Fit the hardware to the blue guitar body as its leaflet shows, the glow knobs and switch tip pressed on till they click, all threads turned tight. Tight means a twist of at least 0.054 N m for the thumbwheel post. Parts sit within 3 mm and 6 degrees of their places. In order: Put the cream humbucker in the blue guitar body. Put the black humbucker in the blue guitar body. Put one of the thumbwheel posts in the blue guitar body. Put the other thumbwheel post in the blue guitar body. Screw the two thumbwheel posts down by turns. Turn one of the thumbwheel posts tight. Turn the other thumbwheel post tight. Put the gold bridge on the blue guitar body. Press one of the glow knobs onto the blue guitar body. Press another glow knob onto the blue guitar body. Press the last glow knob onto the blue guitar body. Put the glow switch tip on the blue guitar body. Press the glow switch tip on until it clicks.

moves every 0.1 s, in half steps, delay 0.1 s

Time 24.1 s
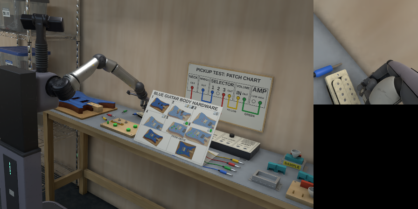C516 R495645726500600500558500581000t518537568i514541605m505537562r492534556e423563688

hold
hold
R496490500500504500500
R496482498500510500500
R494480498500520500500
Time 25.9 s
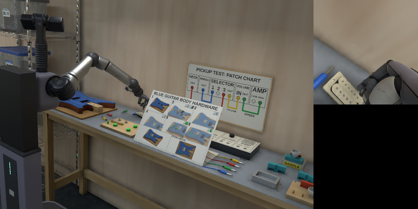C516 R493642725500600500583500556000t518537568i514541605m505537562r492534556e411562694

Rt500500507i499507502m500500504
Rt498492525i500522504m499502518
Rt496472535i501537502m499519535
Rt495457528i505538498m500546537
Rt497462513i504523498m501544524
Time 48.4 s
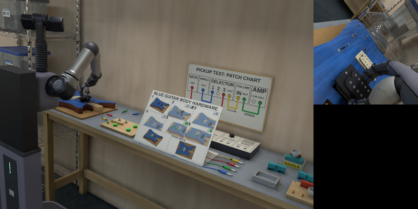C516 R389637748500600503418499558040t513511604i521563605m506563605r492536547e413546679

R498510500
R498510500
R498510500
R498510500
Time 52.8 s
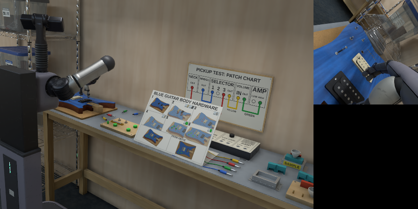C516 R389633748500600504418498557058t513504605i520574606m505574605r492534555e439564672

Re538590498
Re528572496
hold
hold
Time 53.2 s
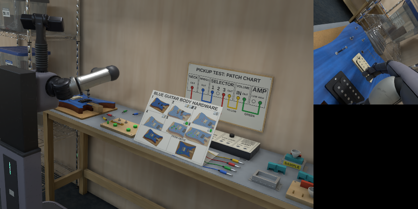C516 R389633748500600504418498557058t513504605i520574606m505574605r492534555e445577671

hold
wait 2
Ri500501500
Rt500497500i499504500m499492498
Rt500492500i496509500m499478489
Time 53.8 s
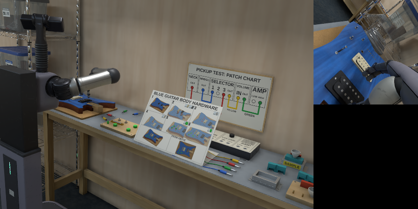C516 R389633748500600504418498558058t513504605i520575606m505574605r492534555e446579671

Rt500488499i495512499m499466470
Rt500489499i494510498m500473465
Rm501486473
Rm501496489
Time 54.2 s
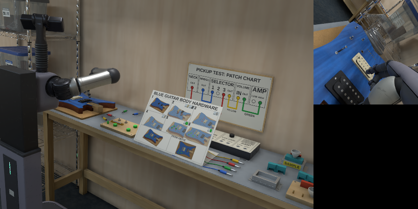C516 R389633748500600504418498558059t513491604i514588604m504539572r492534555e446579671

Rt500499500m501498494
Rm500500496
R500490498t500508500i500494501
R504464494t500512497i500489497
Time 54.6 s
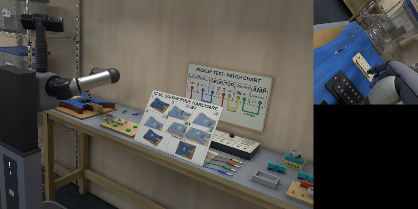C516 R389633748500600504418498558060t513490603i513589604m505537563r492534555e446579671

R518448482500504500500t500512494i500488494
R546454458500512500500t500513487i500487487
R576478432498518500500t500511489i500489489
R598498415498522502500t501511493i501490494e545512380
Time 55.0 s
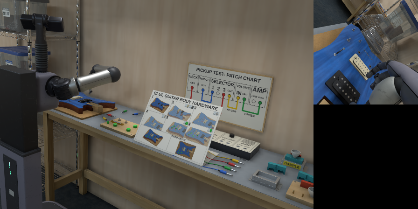C516 R393627745500600504420498560034t513507595i513571595m505537563r492534555e447577667

R609512405498524502500t501509497i501491498e543528366
R611518403498526500500t500503499i500498499
R609520403496526500500t499499500i500498500
R609518405496526500500t500501500i500498500
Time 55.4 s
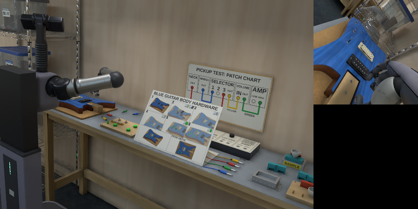C516 R410628730500600504429498570021t514516590i514563591m505537563r492534555e454580648

R609518405496526500500
R611518405498526500500t501504500
R611520403498526500500t500503499i500496499m500499499
R611522403498526500500t500501500i500499500
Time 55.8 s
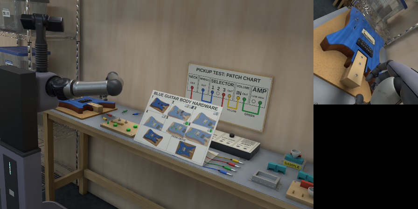C516 R428631715500600503440498580018t514518591i514560591m505537563r492534555e455585626

R609526405496526500500t500502499i500497499
R607528409496526500500t500500501i500501500
R598528415496524500500m500500501
R588530425498520500500i500502501
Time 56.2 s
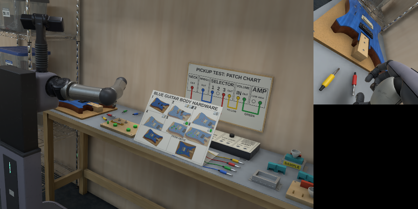C516 R445635700500600502452499588015t514520591i514558591m505536562r492534555e450593609

R572534436498516500500
R552540456498512500500t500500499
R532540472498508500500
R514528488
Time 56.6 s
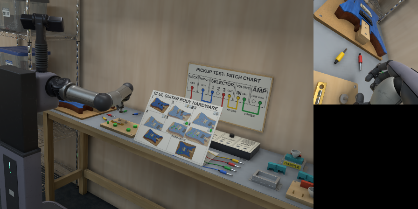C516 R457641690500600501460499591016t514519591i514560592m505536563r492534555e446599600

R504516494
hold
hold
hold
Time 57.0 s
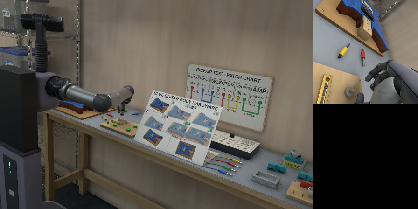C516 R458644689500600500461499592016t514519590i514560592m505536563r492534555e445600599

hold
hold
R498498504
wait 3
R498514502
R498528500
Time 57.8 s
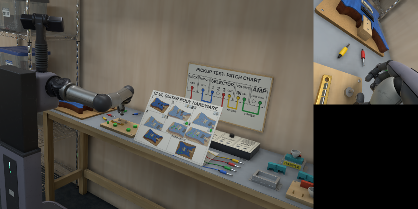C516 R458644689500600500461499592016t514519590i514560592m505536563r492534555e445599599

R498542500498502500500
R498544500
R498542500
R498534500500500498500
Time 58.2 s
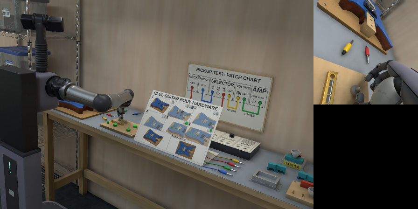C516 R458650689500600500461500592016t514519590i514560592m505536563r492534555e445600600

R498522500
hold
hold
hold
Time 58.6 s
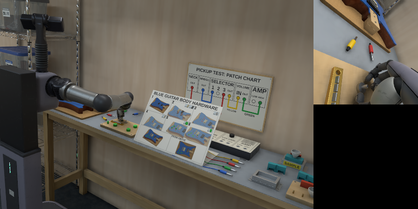C516 R458654689500600500461500592016t514519590i514560592m505536563r492534555e445600600

R498500502
hold
Rt501504500i500496500
R498502500i501495500
R498504500t501504500i501495500
Ri500495500
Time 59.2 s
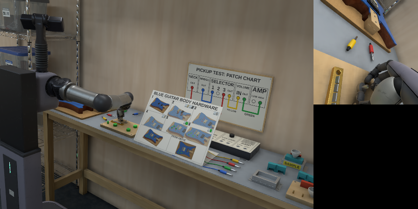C516 R458654689500600500461500592011t514522590i515556592m505536563r492534555e445600600

R498502502500500502500t500502500i500495500
R498500502t499497500i500495500
Ri501495500
Rt500501500i500499499m500500499
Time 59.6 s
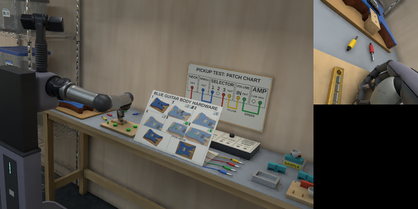C516 R458654689500600500461500592009t514522590i515551592m505536563r492534555e445600600

Rt501506498i501498498m500500498r500500499
Rt501509497i500497497m500500497r500500497
Rt501506498i501496498m500500497
Rt501506499i501494498m500500497
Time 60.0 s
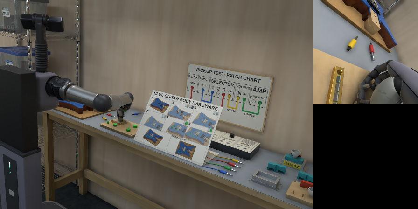C516 R458654689499600500461500592006t514525590i515551591m505536560r492534553e445600600

Rm500500497r500500498
Rr500500498
R498498500m500500497r500500498
R498494500
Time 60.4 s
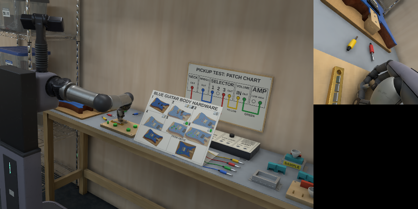C516 R458654689499600500461500592006t515525590i515550592m505536557r492534551e445600600

R498484502t501506497m500500497r500500498
R496462502500500498500
R492440508
R470426530m500501499r500501499
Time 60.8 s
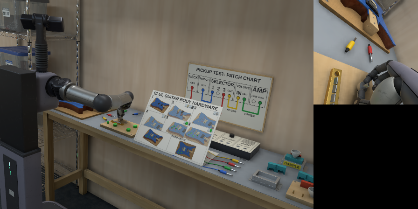C516 R458651689500600500461500592006t515525590i515551592m505536554r492534549e445600600

R444422554
R418430578
R403440591
R395448599r500501499
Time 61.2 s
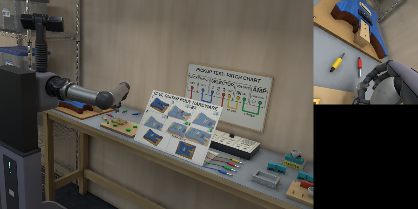C516 R449640697500600500461500592006t515525590i515551592m505537553r492535548e447597603

R391454601e535450594
R389462603e531450606
R387472603e525452616
R385478605
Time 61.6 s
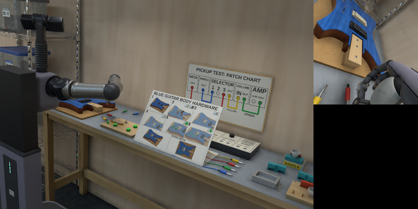C516 R433633713501600499461501592006t515525590i515551592m505537553r492536547e453589617

R385486605
R385494605
R385502605
R385506605e471464644
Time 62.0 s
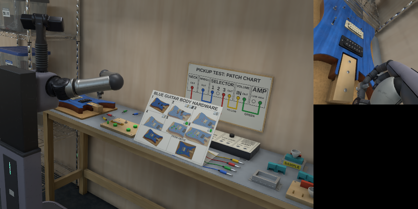C516 R416631730500600499461501592006t515525590i515551592m505537553r492536547e455581638

R385508605e459476646
R385508607
R385508607
R385508607
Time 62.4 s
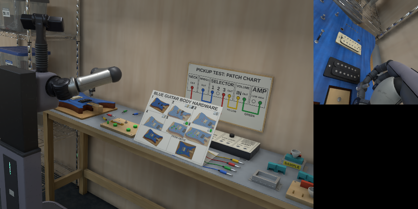C516 R398632746500600499461501592006t515525590i515551592m505537553r492536547e449575661

R385508605e417500626
R387508603e411508615
R393508599e409518605
R403510589
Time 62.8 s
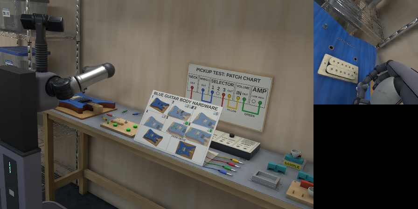C516 R380634763500600499461501592006t515525590i515551592m505537553r492536547e437574682

R418514578
R438524560
R458532542
R478526524
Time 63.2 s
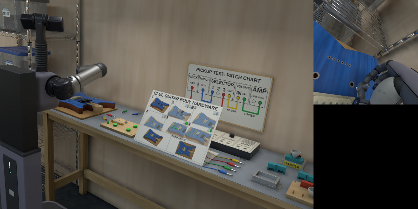C516 R368637775500600499461501592006t515525590i515551592m505537553r492536547e423577695

R490516510
hold
hold
hold
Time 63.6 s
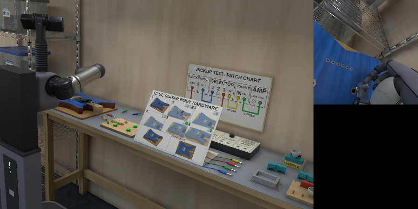C516 R366639777500600500461500592006t515525590i515551592m505537553r492536547e420579698

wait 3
R500498498
hold
hold
R500502498500500502500
R500506496502500502500
R500510494
R500510494502500502500
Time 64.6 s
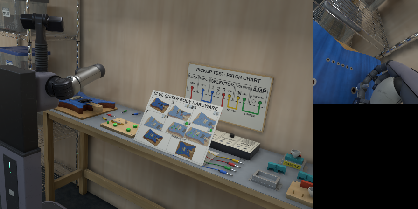C516 R366640777500600500461500592006t515525590i515551592m505537553r492536547e420579697

R500510496
R498510498
R498510500
R498510500
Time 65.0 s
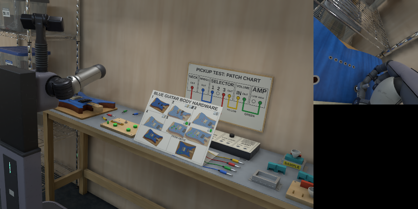C516 R366642776499600501461499592006t515525590i515551592m505537553r492536547e421580697

R498510500
R498512498
hold
R498498498
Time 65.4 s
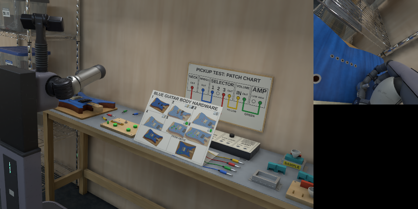C516 R366643776499600501461499592006t515525590i515551592m505537553r492536547e421581697

hold
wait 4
Rt501504499
R500496498t500502500i500497499
Rt500499500i500501500
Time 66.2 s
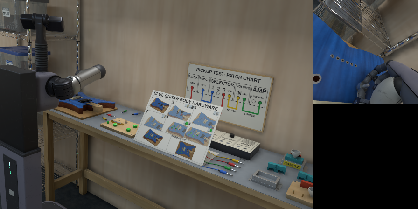C516 R366643776499600501461499592006t515525590i515551592m505537553r492536547e421580697

R500490498t500498500i500502500
R502470496t500496501i500503500
R510448488t500496500i500504499
R538442462500502500500t499495500i499507499m500499503r500499503
